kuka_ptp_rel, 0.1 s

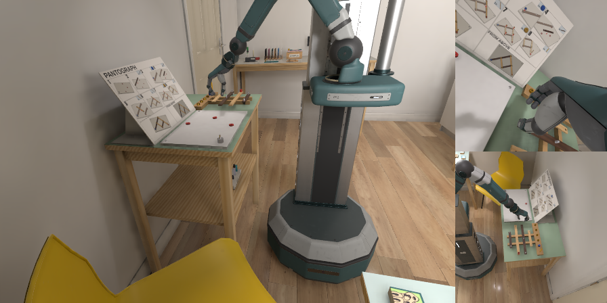R joints 101 25 117 1 0, -30 -533 890, 0 0 -100, -20 -98 0, 34, tips 15 22 124, 21 72 126, 4 72 126. Torso joints 581. Base. Camera 1108 -196 1174, -86 -23 -46, -23 97 -7

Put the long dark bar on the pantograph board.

PTP_REL {A1 -0.14, A2 -0.04, A3 0.06, A4 -0.04, A5 0.07}
GRIP(34.0)
SET_base({forward -20.6, left 0.0, turn_left -0.15})
